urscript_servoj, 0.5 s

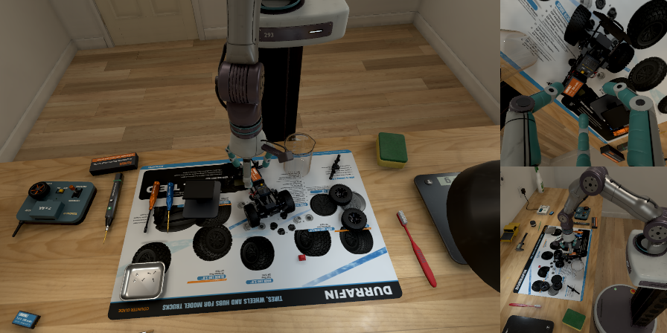R joints 14 58 95 27 53, 449 -94 100, 0 0 -100, 39 -92 0, 59, tips 0 -37 123, 31 18 123, -31 18 123. Torso joints 686. Camera 840 -83 610, -62 -2 -79, 5 100 -6
servoj([0.2393, 1.0176, 1.6549, 0.4644, 0.9328])
rq_move(128)
set_thumb([0.000, -0.037, 0.123])
set_index([0.031, 0.018, 0.123])
set_middle([-0.031, 0.018, 0.123])
set_torso([0.686])

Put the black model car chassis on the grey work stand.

servoj([0.2329, 1.1151, 1.6197, 0.4047, 0.9751])
set_index([0.031, 0.019, 0.123])
set_middle([-0.031, 0.019, 0.123])
